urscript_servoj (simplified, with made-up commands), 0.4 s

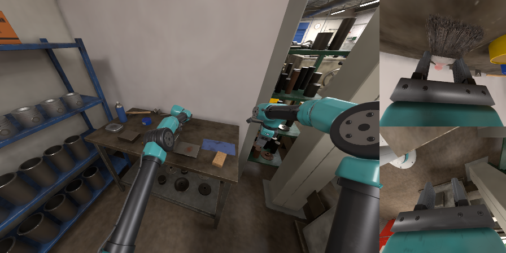R joints -4 32 88 -17 61 -57, 659 -298 184, 2 9 -100, 94 -34 -1, 38. L joints -5 69 39 -34 46 -156, 944 245 68, 50 7 -87, -12 99 1, 50. Camera 57 14 659, 81 13 -57, 16 -99 0
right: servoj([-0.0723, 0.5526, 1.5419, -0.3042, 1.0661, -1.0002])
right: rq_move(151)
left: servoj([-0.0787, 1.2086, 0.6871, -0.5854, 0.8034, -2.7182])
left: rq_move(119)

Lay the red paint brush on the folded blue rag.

left: servoj([-0.1825, 1.1159, 0.9467, -0.8292, 0.8034, -2.2141])
left: rq_move(173)
